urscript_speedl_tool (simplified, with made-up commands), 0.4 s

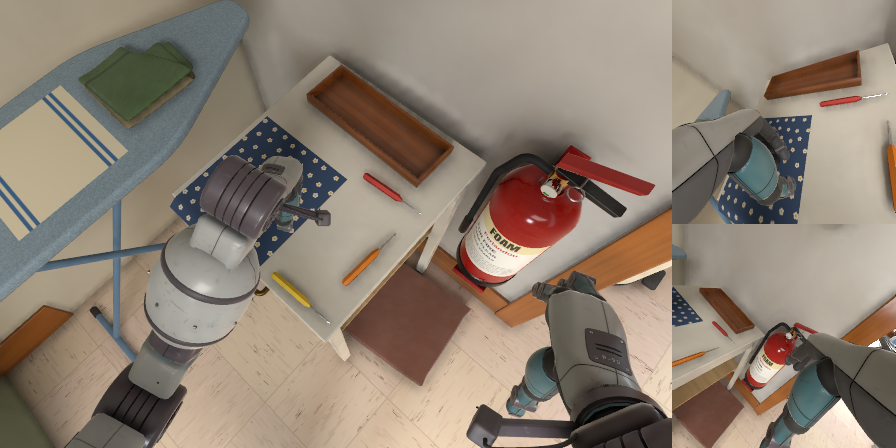R 205 530 50, 0 100 1, 41 -1 91, 119, tips 21 -14 152, 30 130 154, 6 130 154. L -132 697 307, -8 99 -13, -7 -14 -99, 29, tips 21 -33 153, 29 -83 154, 6 -83 154. Base. Camera 782, -6 93 37, 100 6 0

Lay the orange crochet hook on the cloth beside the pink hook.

right: speedl(in_tool([0.000, 0.000, 0.000, 0.00, 0.00, 0.00]), a=5)
right: rq_move(0)
right: set_thumb([0.000, 0.000, 0.000])
right: set_index([0.000, 0.000, 0.000])
right: set_middle([0.000, 0.000, 0.000])
left: speedl(in_tool([0.099, 0.060, -0.004, 0.14, 0.09, -0.61]), a=5)
left: rq_move(192)
left: set_thumb([0.000, 0.000, 0.000])
left: set_index([0.000, 0.000, 0.000])
left: set_middle([0.000, 0.000, 0.000])
set_base([0.000, 0.000, 0.000])
